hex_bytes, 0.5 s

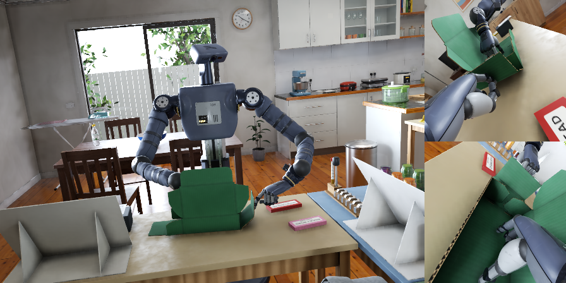R -79 645 1371, 1 100 -2, 99 -1 -11, 65, tips 13 -9 124, 14 97 126, 7 45 63, -10 43 56, -22 42 51. L 182 612 1377, -25 96 -7, 94 26 23, 0, tips 32 -78 95, 28 -106 122, 6 -40 64, -10 -37 59, -22 -38 55. Base. Camera 659, -2 21 98, 100 9 0

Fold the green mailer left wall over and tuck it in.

8008008008008008007B780080080080080080080080080080080080080080080084D57979C7FE84D90FFFF8008008008097E37F5800800800800800800800800800800800800
